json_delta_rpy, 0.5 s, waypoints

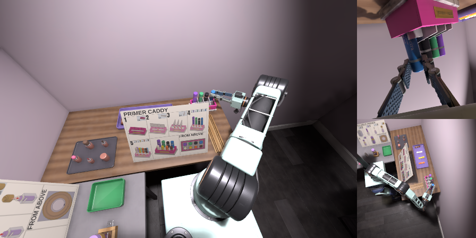R 597 -230 118, 65 75 -12, -76 65 0, 26. Base. Head -10 54. Camera -8 122 734, 58 -10 -81, -17 -98 0

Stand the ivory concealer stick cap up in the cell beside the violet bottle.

{"arm": {"position": {"x": -2.7, "y": -3.1, "z": 2.9}, "grip": 0.26}, "base": {"forward": -0.1, "left": -0.2, "turn_left": 0.0}, "head": {"pan": 0.0, "tilt": -0.1}}
